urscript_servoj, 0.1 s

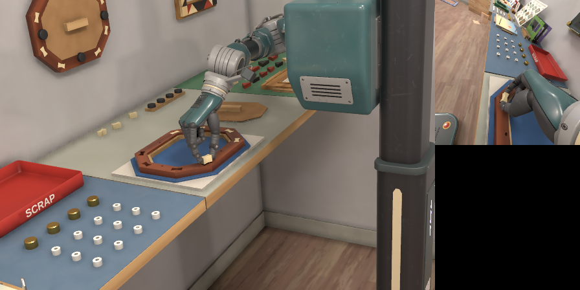R joints 71 31 -89 130 56 -54 38, 321 119 47, -13 12 -98, 38 92 7, 10, tips 14 29 124, 15 64 125, 7 45 63, -10 43 55, -22 41 51. Torso joints 675. Base. Camera -379 1159 577, 50 -78 -38, -86 -50 -9
servoj([1.2371, 0.5434, -1.5584, 2.2712, 0.9739, -0.9505, 0.6649])
rq_move(228)
set_thumb([0.014, 0.029, 0.124])
set_index([0.015, 0.064, 0.125])
set_middle([0.007, 0.045, 0.063])
set_ring([-0.010, 0.043, 0.055])
set_little([-0.022, 0.041, 0.051])
set_torso([0.675])
set_base([0.000, 0.000, 0.0000])

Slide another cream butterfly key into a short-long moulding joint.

servoj([1.2367, 0.5430, -1.5581, 2.2719, 0.9728, -0.9509, 0.6654])
rq_move(255)
set_thumb([0.016, 0.038, 0.122])
set_index([0.016, 0.056, 0.123])
set_little([-0.021, 0.041, 0.051])
set_base([0.000, 0.000, -0.0001])
